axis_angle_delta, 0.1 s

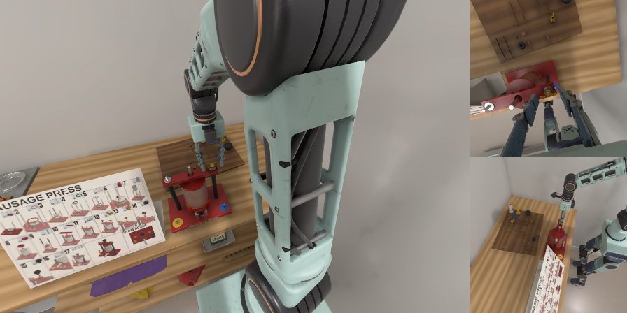R 431 29 253, -2 0 -100, -1 -100 0, 52. Base. Camera -3 106 709, 67 -25 -70, -36 -93 0

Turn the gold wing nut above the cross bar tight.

position: -2.0 0.0 -0.2; rotation: 0.12 -0.99 -0.01 1.2
base: 0.0 0.0 0.0
